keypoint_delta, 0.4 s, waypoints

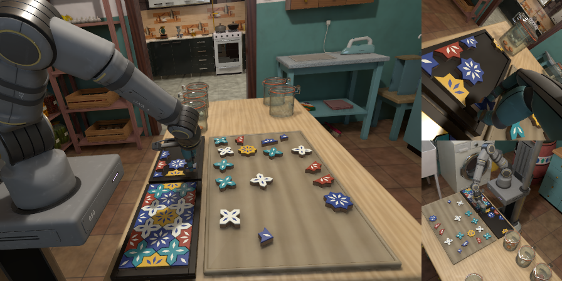R -89 394 639, 1 100 3, 1 -3 100, 9, tips 13 24 104, 13 55 105, 5 37 53. Base. Camera 1223, -4 44 90, 100 8 0

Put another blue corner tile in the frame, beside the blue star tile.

R499505500499499509499500491t501510497i502490497m500500500 B500500500
